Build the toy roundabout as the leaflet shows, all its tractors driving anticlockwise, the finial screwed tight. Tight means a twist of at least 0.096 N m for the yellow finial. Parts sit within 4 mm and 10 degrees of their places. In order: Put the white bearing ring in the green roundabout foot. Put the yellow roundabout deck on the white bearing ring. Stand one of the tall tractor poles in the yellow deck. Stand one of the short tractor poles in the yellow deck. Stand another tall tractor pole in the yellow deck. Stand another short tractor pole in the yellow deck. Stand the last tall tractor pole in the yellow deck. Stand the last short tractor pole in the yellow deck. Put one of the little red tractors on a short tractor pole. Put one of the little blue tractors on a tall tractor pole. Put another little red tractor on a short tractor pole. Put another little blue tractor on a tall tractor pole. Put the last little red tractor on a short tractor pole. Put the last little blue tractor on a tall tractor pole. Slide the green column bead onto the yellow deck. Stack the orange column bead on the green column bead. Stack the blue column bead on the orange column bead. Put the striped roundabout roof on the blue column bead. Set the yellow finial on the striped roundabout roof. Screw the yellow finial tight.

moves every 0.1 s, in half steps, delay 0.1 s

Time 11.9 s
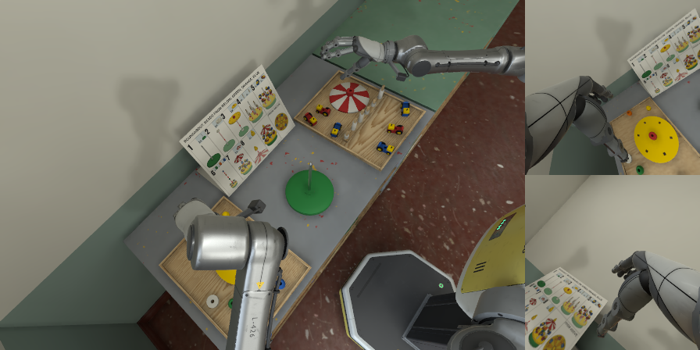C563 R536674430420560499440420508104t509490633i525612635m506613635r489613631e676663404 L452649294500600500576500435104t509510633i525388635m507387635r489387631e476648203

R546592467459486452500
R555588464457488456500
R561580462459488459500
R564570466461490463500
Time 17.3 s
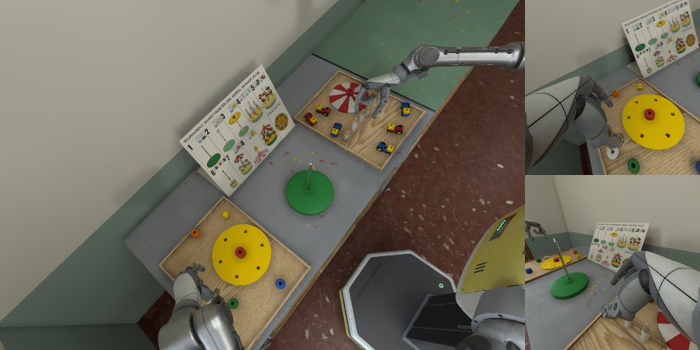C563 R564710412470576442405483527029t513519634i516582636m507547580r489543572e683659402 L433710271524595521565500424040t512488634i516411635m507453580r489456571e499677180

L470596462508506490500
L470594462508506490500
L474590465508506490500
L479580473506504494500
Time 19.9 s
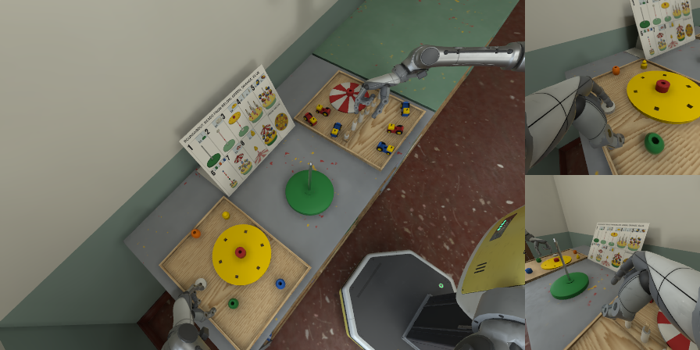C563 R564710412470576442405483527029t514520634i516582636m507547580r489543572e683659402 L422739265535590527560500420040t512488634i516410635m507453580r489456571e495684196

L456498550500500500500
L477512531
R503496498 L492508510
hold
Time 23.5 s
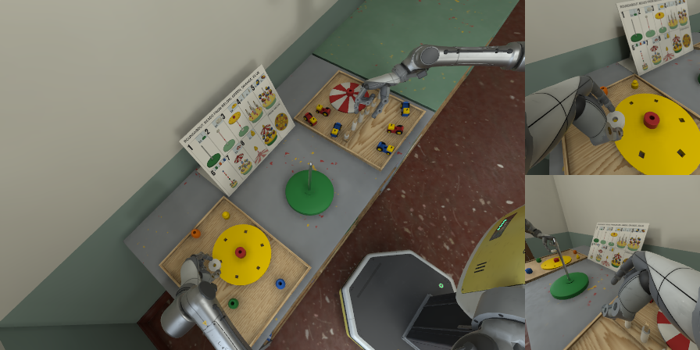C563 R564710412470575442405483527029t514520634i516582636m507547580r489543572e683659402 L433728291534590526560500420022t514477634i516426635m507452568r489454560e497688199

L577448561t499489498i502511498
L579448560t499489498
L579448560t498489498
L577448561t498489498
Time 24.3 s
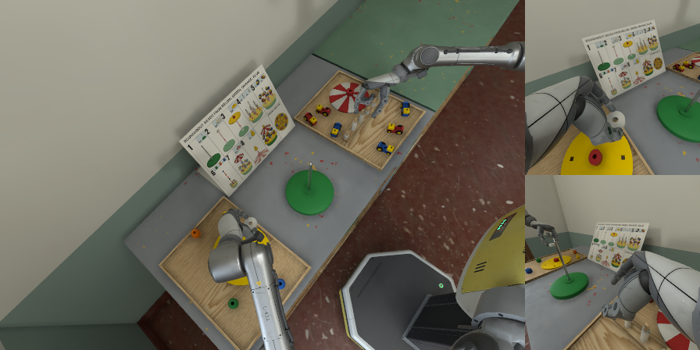C563 R564710412470576442405483527029t513520634i516582636m507547580r489543572e683659402 L466706318535590527560501420022t514477634i517426635m507452568r489454560e497692209

L576448559t498489498
L576450559t498489498
L576448559t498489498
L576448559t498489498
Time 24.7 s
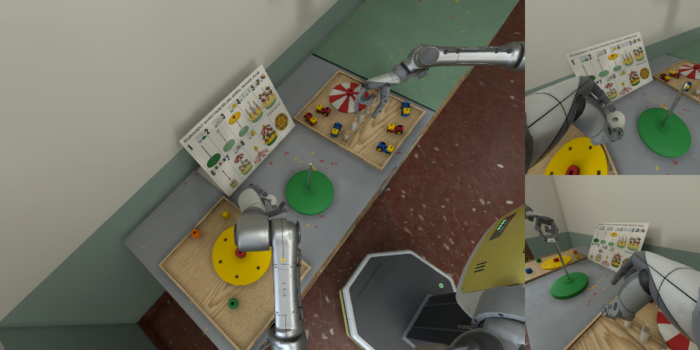C563 R564710412470576442405483527029t513520634i516582636m507547580r489543572e683659402 L482695332535590526560500420022t514477634i517426635m507452568r489454560e494693223

L577448561t498489498
L577450561t498489498
L577454561t498489498
L579470560t498489498
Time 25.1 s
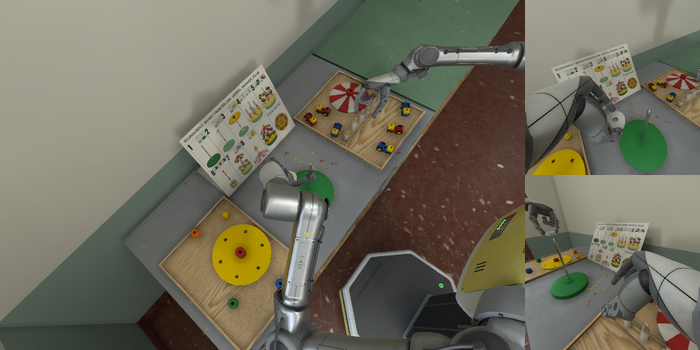C563 R564710412470576442405483527029t514520634i516582636m507547580r489543572e683659402 L496686344535590526560500420022t514477634i517426635m507452568r489454560e493691236

L573488554t498489498
L547510535t498489498
L519524512t498489498
L503520498t498489498
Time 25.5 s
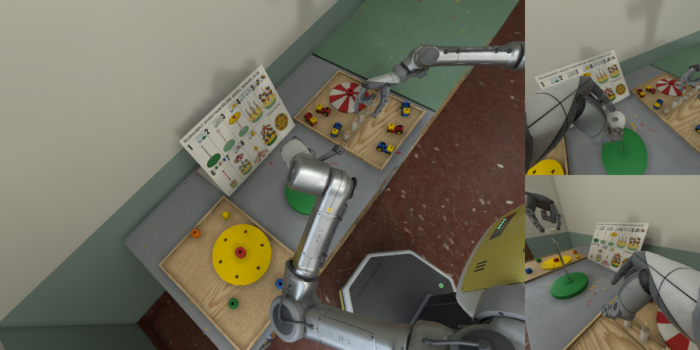C563 R565710413470575442405483527029t514520634i516582636m507547580r489543572e683659402 L511684356535590526559500420022t514477634i517426635m507452568r489454560e497692251

Lt498489498
Lt498489498
Lt497490498
Lt497490498
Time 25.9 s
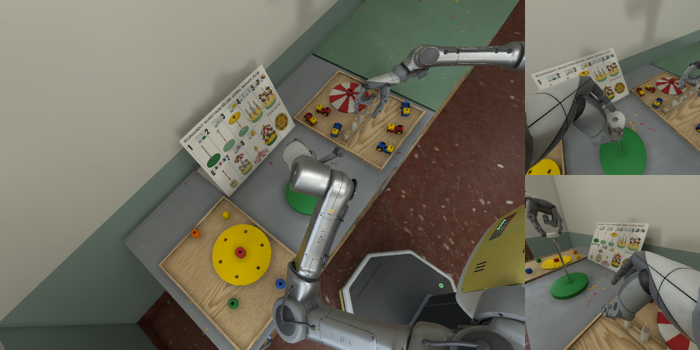C563 R564710412470576442405483527029t514520634i516582636m507547580r489543572e683659402 L511686356535590526559500420022t514477634i517426635m507452568r489454560e497693250

Lt497489498
Lt497489498
Lt497489498
Lt497489498
L501500497t497489498
L500504496503500501500t497489498
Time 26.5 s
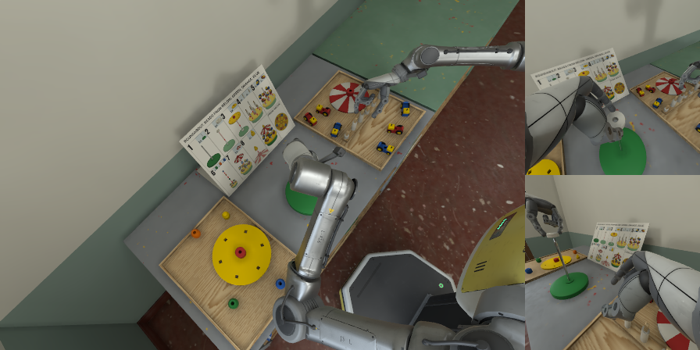C563 R564710412470575442405483527029t514520634i516582636m507547580r489543572e683659402 L511686356535590526559500420022t514477634i517426635m507452568r489454560e497693250

L499510494504500500500t497489498
L499516494t497489498
L500522496t497489498
L501526497t497489498
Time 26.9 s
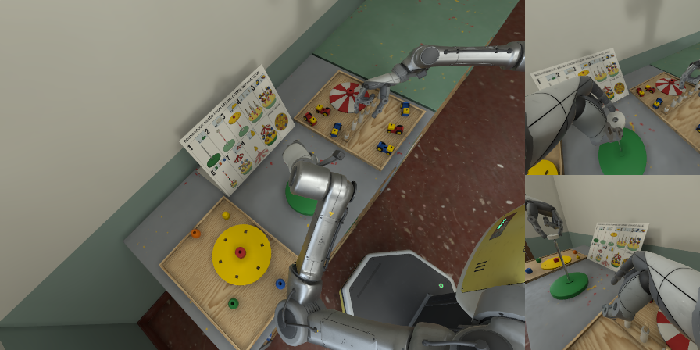C563 R564710412470575442405483527029t514520634i516582636m507547580r489543572e683659402 L511689355535589528559502420022t514477634i517426635m507452568r489454560e499696248

L501530497t497489498
L501548497t497489498
L501568497t497489498
L502582496t497489498
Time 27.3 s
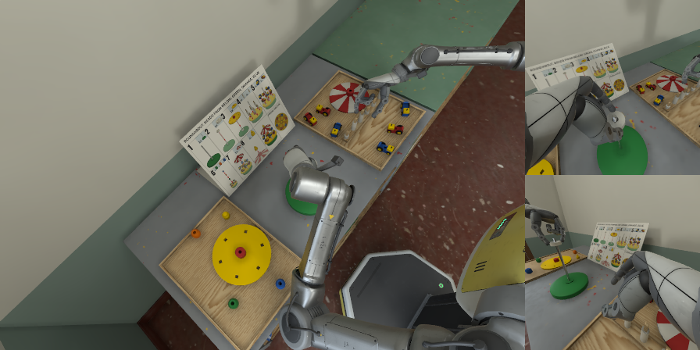C563 R565710412470575442405483527029t514520634i516582636m507547580r489543572e683659402 L511696356535589528559502420022t514477634i517426635m507452568r489454560e501698245

L500586496t497489498
L500588496t497489498
L501588497t497489498
L501586497t497489498
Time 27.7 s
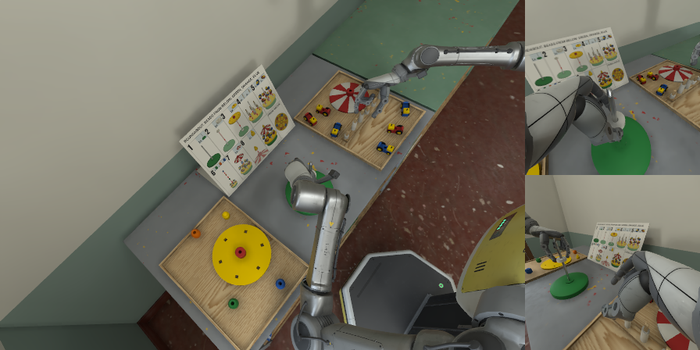C563 R564710412470576442405483527029t514520634i516582636m507547580r489543572e683659402 L511714355535589527559501419022t514477634i517426635m507452568r489454560e508705239

L501586497t497489498
L501578497t497489498
L501564497t497489498
L501546495t497489498
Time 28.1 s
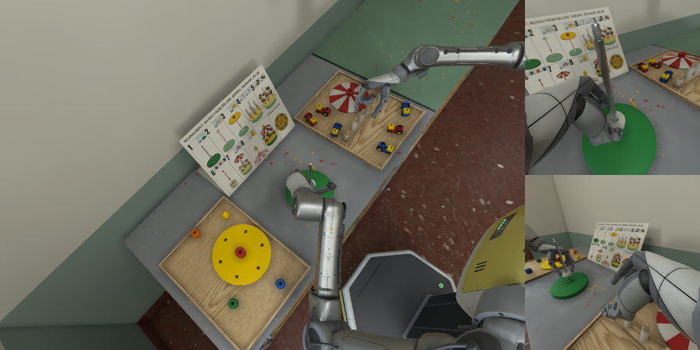C563 R564710412470576442405483527029t514520634i516582636m507547580r489543572e683659402 L511735356535589527559501419022t514477634i517426635m507452568r489454560e516711235

L500526496t497489498i501511497
L501512497t496489498
L501502497t496489498
Lt496489498
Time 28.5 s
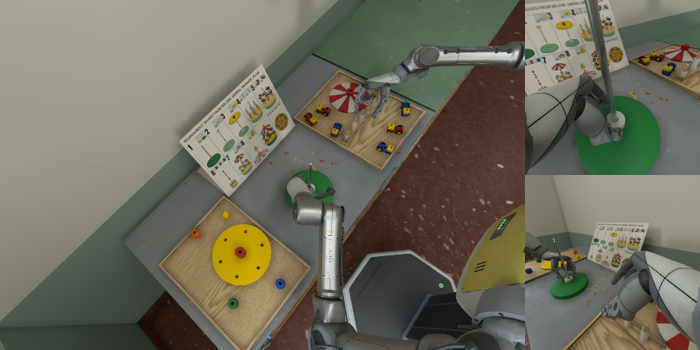C563 R564710412470575442405483527029t514520634i516582636m507547580r489543572e683659402 L511740356535589528559502419022t514477634i517426635m507452568r489454560e518712234

Lt496489498
Lt496489498
Lt496489498
Lt496489498
L500498496t496489498
Lt496489498
Lt496489498
Lt496490498
Lt496490498
Lt498494499i501506499
Lt500499500i500501500
Lt500501500i500499500
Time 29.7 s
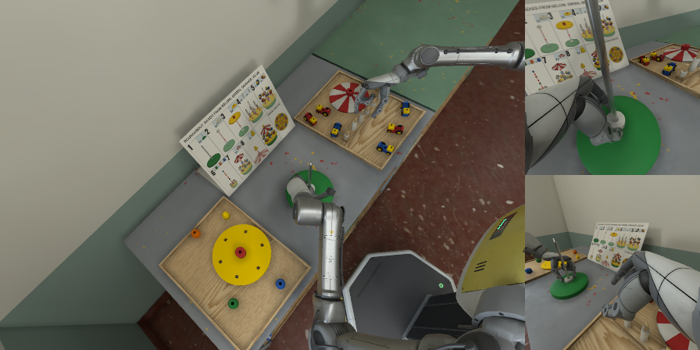C563 R564710412470575442405483527029t514520634i516582636m507547580r489543572e683659402 L511740355535589528559502420023t514477634i517426635m507452568r489454560e518712234

hold
Lt500501500i500499500
Lt500501500
L496494493t499504500i500496500
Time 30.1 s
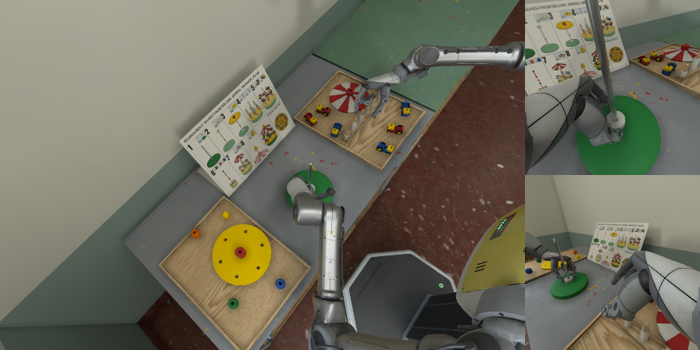C563 R564710412470575442405483527029t514520634i516582636m507547580r489543572e683659402 L511740355535589528559502420025t514479634i517424635m507452568r489454560e518712234

L484488486t499507500i500491500m500501505r500502505
L469480472t499507500i500490500m500502508
L448474457t499504500i499493500m500502508r500501506
L434474442502504499500m500500507r500501506
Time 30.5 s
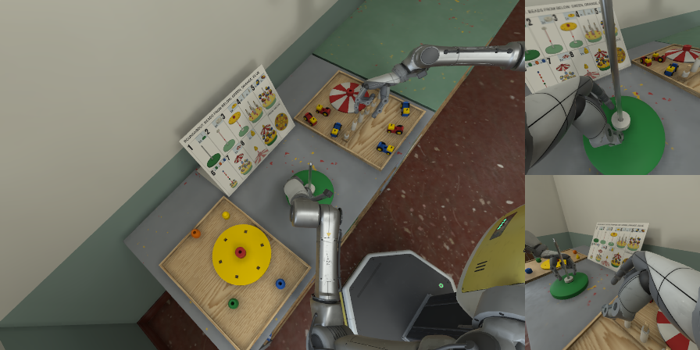C563 R565710412470575442405483527029t514520634i516582636m507547580r489543572e683659402 L506737351535589528559502420035t513485634i517415636m507453574r489456564e513710229

L424482434500506500500r500501506
L420488427500508500500i500499500m500499503
L420492427500510500500
L419494428500510500500r500500501
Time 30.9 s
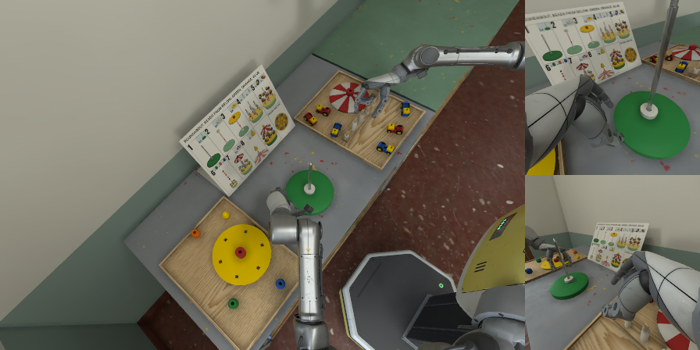C563 R564710412470575442405483527029t514520634i516582636m507547580r489543572e683659402 L490734337536590526555502417037t513486634i516413635m507453580r489457571e503701215

L419494428499510498500
L419494425499510498500
L419494425498510501500
L420494427498510501500
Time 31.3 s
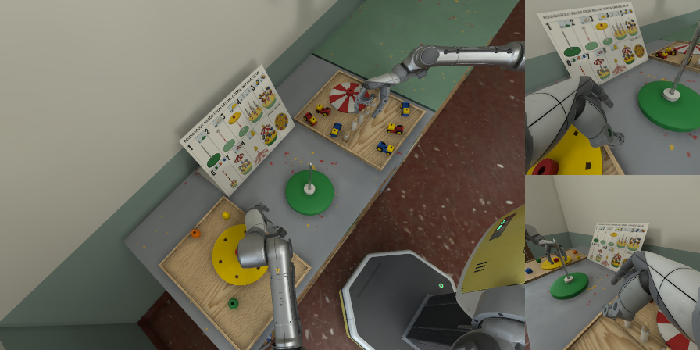C563 R564710412470575442405483527029t513520634i516582636m507547580r489543572e683659402 L473733321538590523549502413038t513486634i516412635m507453580r489457571e495688203

L420496427500510500500
L421496429500510500500
L422498430498508501500
L437504443498508501500
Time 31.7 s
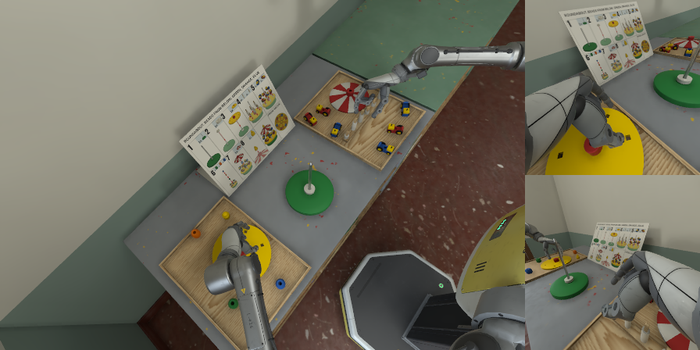C563 R564710412470576442405483527029t513520634i516582636m507547580r489543572e683659402 L455733306539590520542502409038t513486634i516412635m507453580r489457571e490678197

L461514463
L481516481499502498500
hold
hold
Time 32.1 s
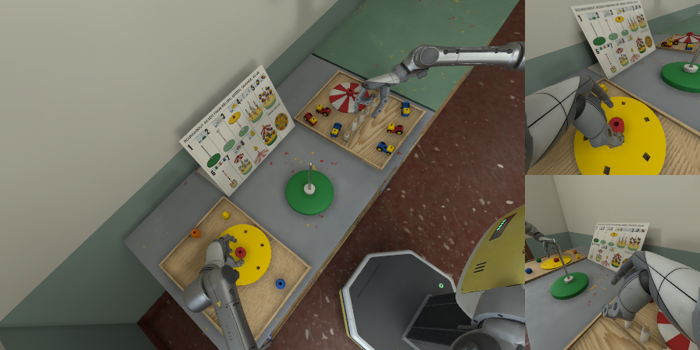C563 R564710412470576442405483527029t514520634i516582636m507547580r489543572e683659402 L448735299541590518539501408038t513486634i516412635m507453580r489457571e489677197

hold
hold
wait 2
L502500499
hold
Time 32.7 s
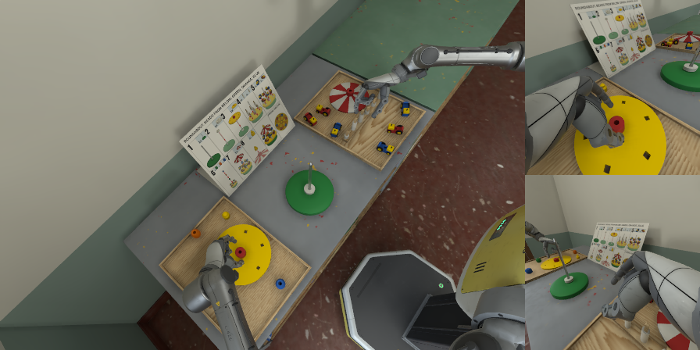C563 R564710412470576442405483527029t514520634i516582636m507547580r489543572e683659402 L448735299540590518540501408038t513486634i516412635m507453580r489457571e489677197

hold
L502498499
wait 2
L502512499t500499500i500503500
L501528502t501497500i500505500
L503534501i500505500
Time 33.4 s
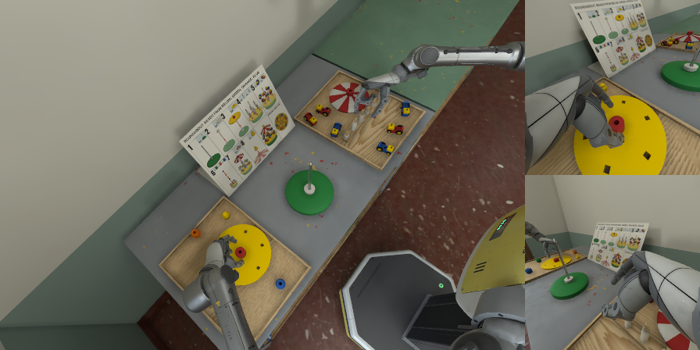C563 R564710412470576442405483527029t514520634i516582636m507547580r489543572e683659402 L448736299540590518540501408037t513486634i516413635m507453580r489457571e490678198

L501530497i500505500
L501518497t500498500i500505500
Lt500498500i500505500
Lt501497500i500505500
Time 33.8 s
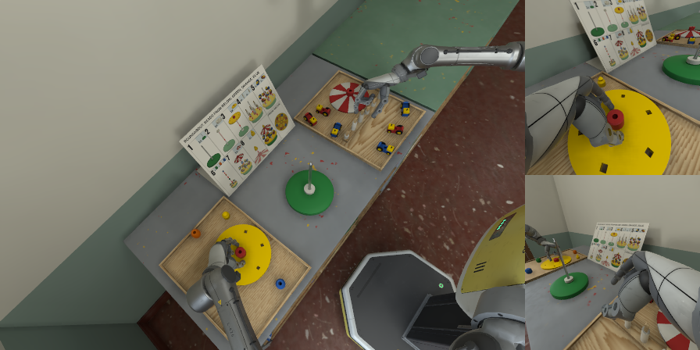C563 R564710412470576442405483527029t514520634i516582636m507547580r489543572e683659402 L448743299541590518540501408030t513483634i516420636m507453580r489457571e491681200

L502498499t501496500i500505500
Lt501496500i500505500
Lt501496500i500506500
Lt501496500i500501500
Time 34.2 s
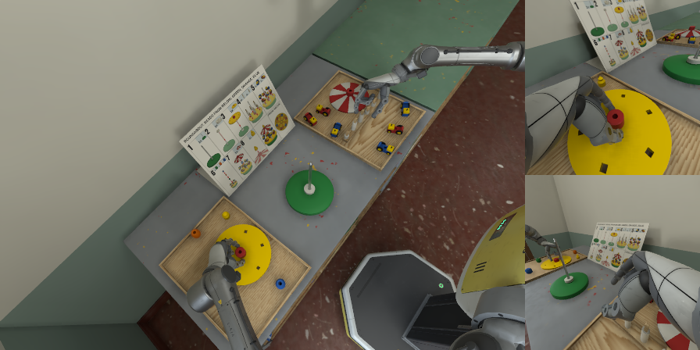C563 R564710412470576442405483527029t514520634i516582636m507547580r489543572e683659402 L448743299540590518540501408024t514479634i516425636m507453580r489457571e491681200

Lt501496500i500500499
Lt501496500
Lt501496500
Lt500501500
L502496499t501493499i501508499m500500499r500500499
L502484499t501486497i502515497m500500496r500500497
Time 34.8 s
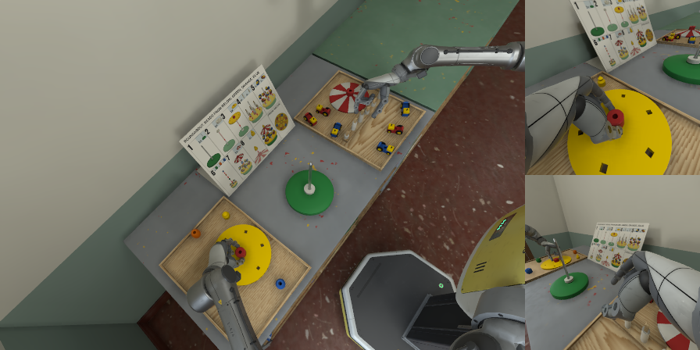C563 R564710412470576442405483527029t514520634i516582636m507547580r489543572e683659402 L448743299540590518540501408020t514474634i516424635m507453580r489457571e491681200

L505466501t501490498i501510498
L520438509501498502500t501489498i501510498m500500497r500500497
L534414517t501489498m500500497r500500497
L542404523t501486497i501512497m500500497r500500497
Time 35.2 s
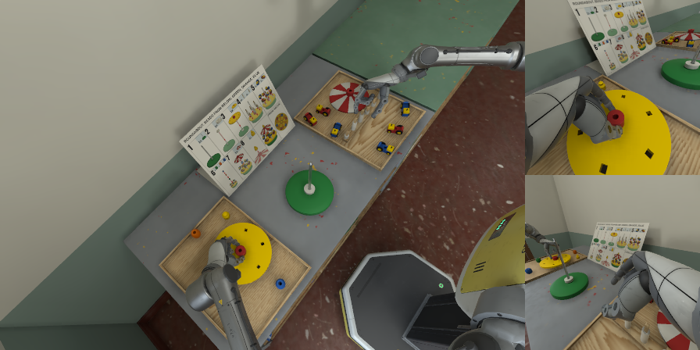C563 R564710412470576442405483527029t514520634i516582636m507547580r489543572e683659402 L449736300540590518540501408018t515474634i517426635m507453576r489457568e490678198

L547406527t501484496i502515496m500500497r500500497
L550408528t501482495i502517495m500500497r500499497
L550406528t502480494i503519494m500500497r500499497
L550406528499498498500t502479494i503521494m500500497r500499497
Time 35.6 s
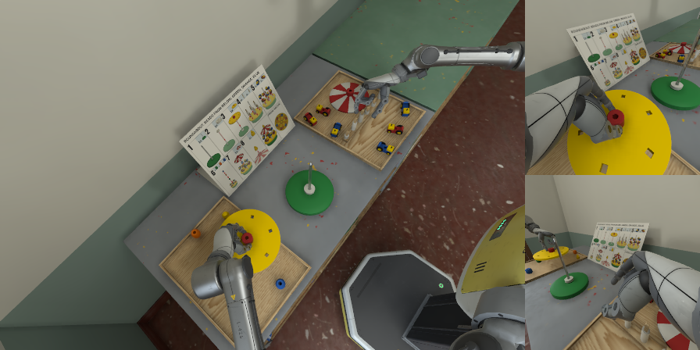C563 R564710412470575442405483527029t514520634i516582636m507547580r489543572e683659402 L460714307539590519541501409017t515473634i517426635m507453572r489456564e487670194

L550406528t502479494m500500497
L552408532t501479494m500499498r500499498
L554412535502500499500t501480494m500499498
L558418542t501479494i502521493m500499499r500498499
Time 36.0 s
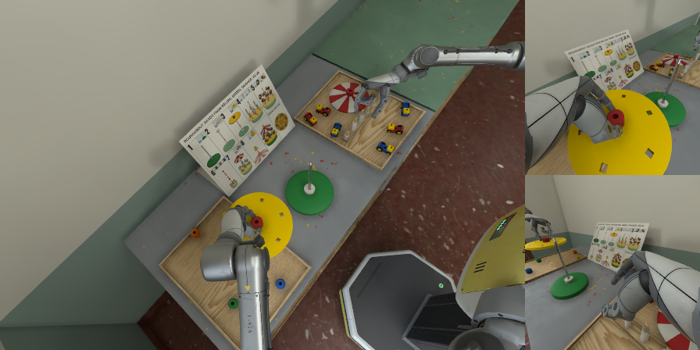C563 R564710412470576442405483527029t514520634i516582636m507547580r489543572e683659402 L471695314539590519542501409017t515472634i517426635m507452568r489455561e483665197

L562428549t501479494
L568440557500498500500t502479494
L572452564t502479494
L573466570502500499500t502479494
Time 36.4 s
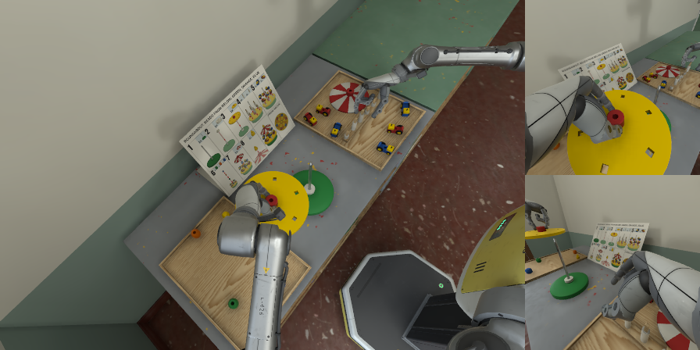C563 R564710412470576442405483527029t514520634i516582636m507547580r489543572e683659402 L484681326539590519543501410017t515473634i516427635m507452568r489453560e479664210

L572478576t501479494
L572488576t501479494
L570494577500498500500t501479494
L569502575t501479494
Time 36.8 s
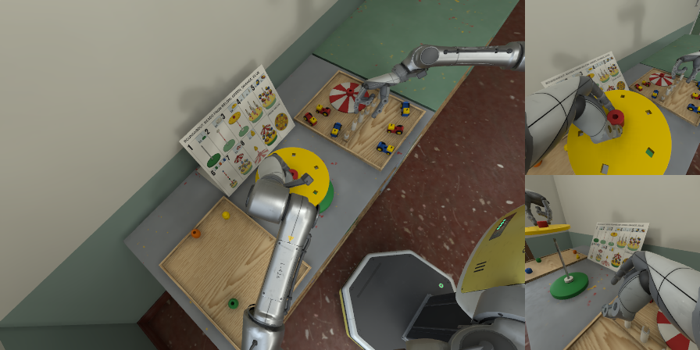C563 R564710412470576442405483527029t514520634i516582636m507547580r489543572e683659402 L498677340539590519543501410017t515473634i516427635m507452568r489453560e478667225

L565506568t501479494
L543516544t501479494
L519522519t501479494
L505516501t501479494
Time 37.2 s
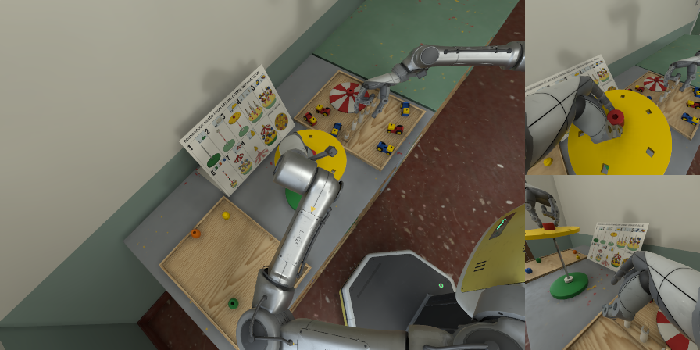C563 R565710413470575442405483527029t514520634i516582636m507547580r489543572e683659402 L510680355539590519544500410017t515473634i516427635m507452568r489453560e481672243

Lt501479494
Lt501479494
Lt501479494
Lt501479494
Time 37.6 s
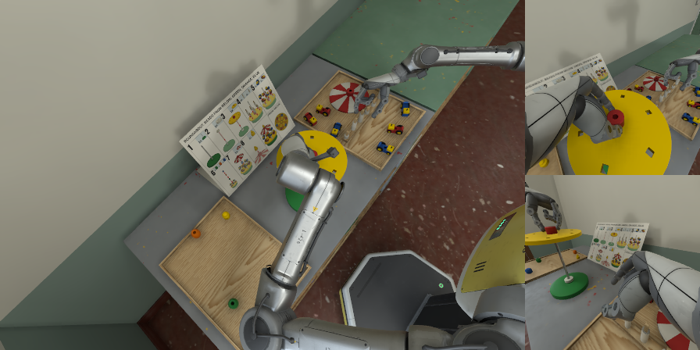C563 R564710412470576442405483527029t513520634i516582636m507547580r489543572e683659402 L511682356539590520543501410017t515473634i516427635m507452568r489453560e481673243

Lt501479494
Lt500479494
Lt500479494
Lt500479494
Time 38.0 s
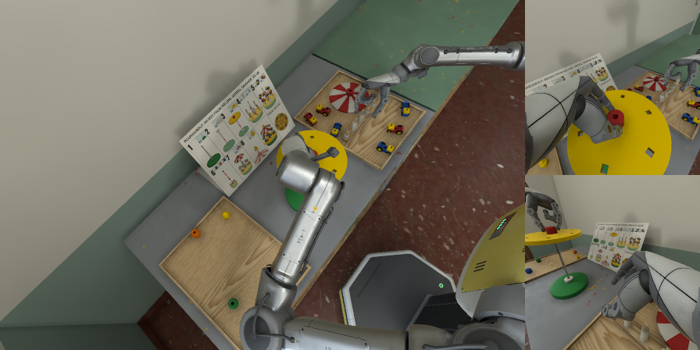C563 R564710412470575442405483527029t513520634i516582636m507547580r489543572e683659402 L511682356539590519544501410017t515473634i516427635m507452568r489453560e481673243

Lt500479494
L499502494502500499500t500479494
L496508493503500498500t500479494
L497514495t500479494
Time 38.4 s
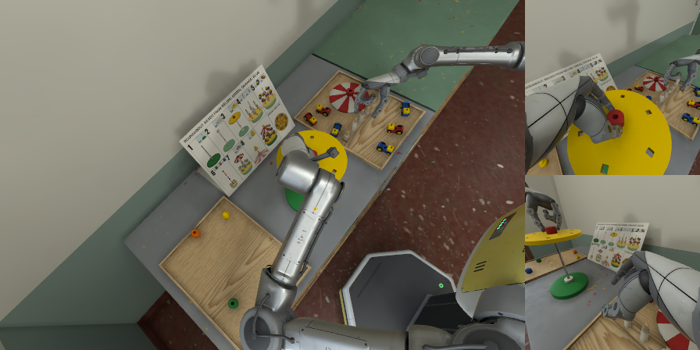C563 R564710412470575442405483527029t514520634i516582636m507547580r489543572e683659402 L511683355539590520544501410017t515473634i516427635m507452568r489453560e482674242

L500518496502500499500t500479494
L502524496t500479494
L501526497t500479494
L501540497t500479494
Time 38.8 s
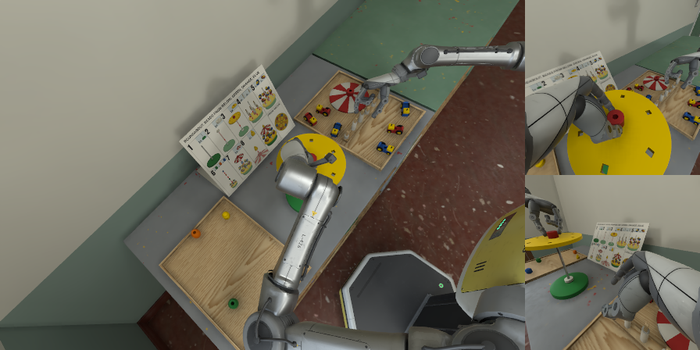C563 R564710412470575442405483527029t514520634i516582636m507547580r489543572e683659402 L510687355540589521544501410017t515473634i516427635m507452568r489453560e483676240

L500560496t500479494
L500576496t500479494i504520494
L501580497t499479494
L501584497t499479494
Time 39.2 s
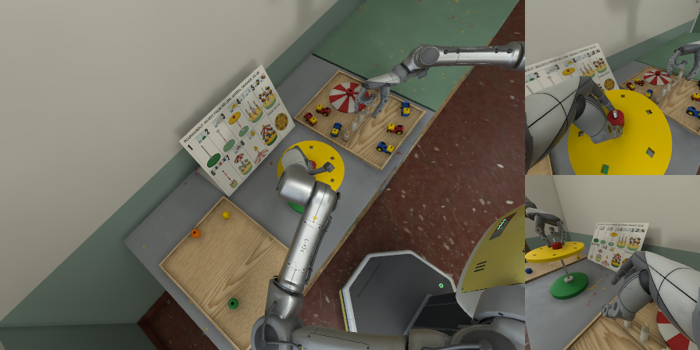C563 R564710412470575442405483527029t513520634i516582636m507547580r489543572e683659402 L510699355540589521543501410018t515473634i516427635m507452568r489453560e487683238

L501584497t499479494
L501584497t499479494
L501582497t499479494e526532489
L500574496t499479494e523526491
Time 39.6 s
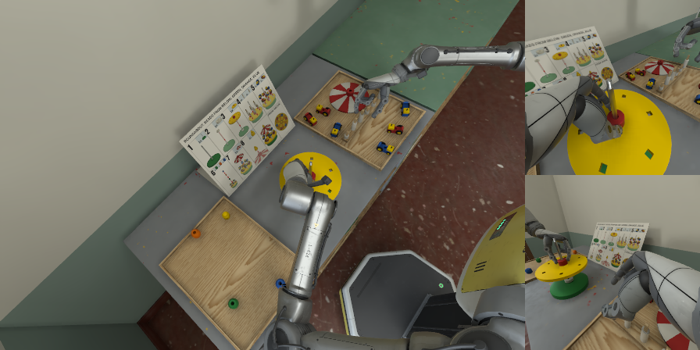C563 R564710412470576442405483527029t514520634i516582636m507547580r489543572e683659402 L510718355540589521543501410018t515473634i518427635m507452568r489453560e493691235

L501560497t499479494e520522495
L502540496t500479494
L501522497t500479494
L500510496t500479494
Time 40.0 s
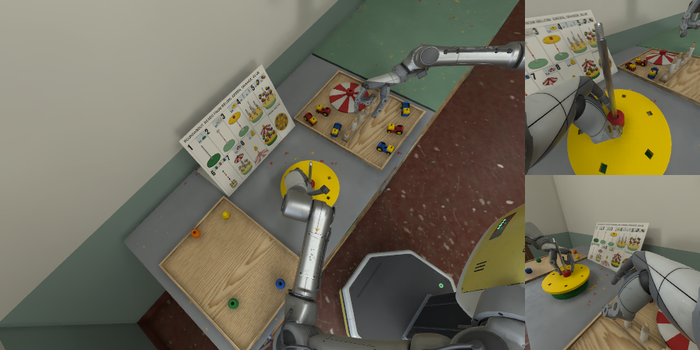C563 R564710412470576442405483527029t514520634i516582636m507547580r489543572e683659402 L510732355540589521543501410018t515473634i518427635m507452568r489453560e498697233

Lt500479494
L501498497t500479494
Lt500479494
Rt500501500i500498500 Lt500483495i502516495
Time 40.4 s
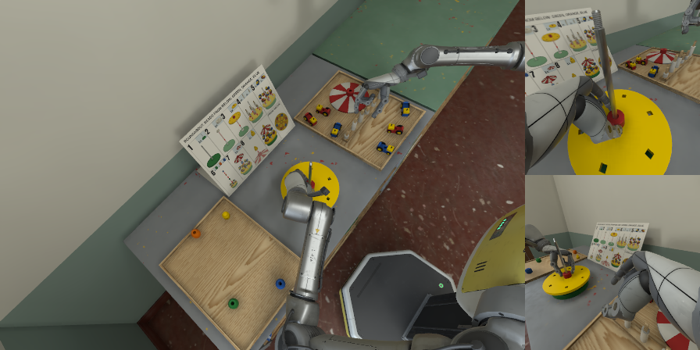C563 R565710412470575442405483527029t514520634i516582636m507547580r489543572e683659402 L510733355540589521544502410018t515473634i518427635m507452568r489453560e498697233

R499500498503500498500t500503500i500497500r500500499 Lt500493499i501506499
R498504501510500496500t501512498i501488498m500500498r500500498 L501498497500498500500t500501500i500499500
R496510505518500491500t500502500i500498500m500499500r500500499
R495514508525500487500m500500501 Lt500501500
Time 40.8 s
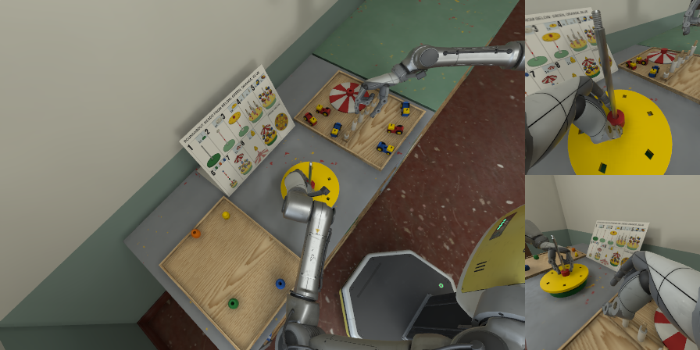C563 R564711413472580447405484526017t515527633i517574635m507547579r489543570e682657403 L511733355540589521544501410020t514474634i518425635m507452568r489453560e498697233

R494516509529500487500m500500501r500500501 Li500500499
R494518509532500487500 L498498497t500502500i500498500
R494520509534500486500 L490492492t499507500i500493500m500501503r500501503
R492520510534500486500 L477486486t499508500i499492501m500501507r500502506
